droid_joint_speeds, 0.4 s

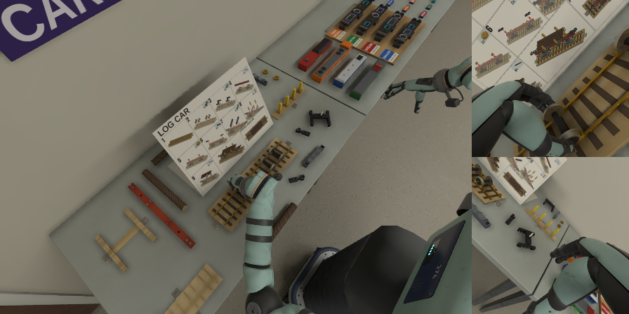R joints -45 81 66 128 110 -81 45, 337 -449 1057, 0 0 -100, 100 0 0, 81, tips 13 -10 103, 18 89 104, 3 90 105. L joints 60 25 -39 88 61 -107 85, 586 69 894, -6 0 -100, -100 1 6, 48, tips 13 -8 104, 20 -69 105, 5 -69 105. Torso joints 235. Base. Camera 361 311 1711, 35 -35 -87, -76 -65 -4

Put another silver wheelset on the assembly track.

[0.36, -0.01, -0.36, -0.09, -0.10, -0.06, 0.18, 0.00, 0.000, 0.000, 0.000, 0.000, 0.000, 0.000, 0.000, 0.000, 0.000, 0.00, 0.00, 0.00, 0.00, 0.00, -0.01, 0.00, 0.58, 0.000, 0.000, 0.000, 0.000, 0.000, 0.000, 0.000, 0.000, 0.000, -0.002, 0.000, 0.000, 0.000]
